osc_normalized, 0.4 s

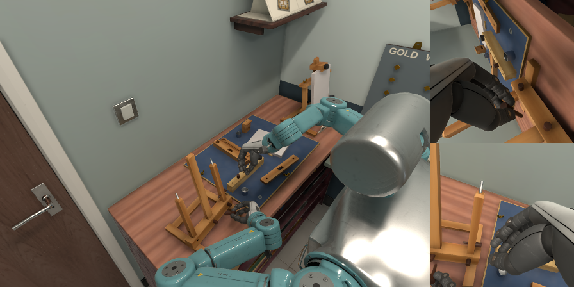R 461 -50 1038, 1 37 -93, 97 -22 -8, 7, tips 15 36 124, 24 58 125, 6 58 125. L 427 50 910, 78 25 -57, -27 96 6, 4, tips 15 -39 124, 24 -55 125, 6 -59 125. Base. Camera 72 460 1696, 56 -53 -64, -72 -69 -6

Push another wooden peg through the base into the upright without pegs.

[-0.011, 0.416, -0.081, -0.240, -0.174, 0.315, 0.83, 0.000, 0.000, 0.000, 0.000, 0.000, 0.000, 0.000, 0.000, 0.000, -0.018, 0.295, -0.139, 0.284, -0.259, -0.211, 1.00, 0.000, 0.000, 0.000, 0.000, 0.000, 0.000, 0.000, 0.000, 0.000, 0.000, 0.000, 0.000]
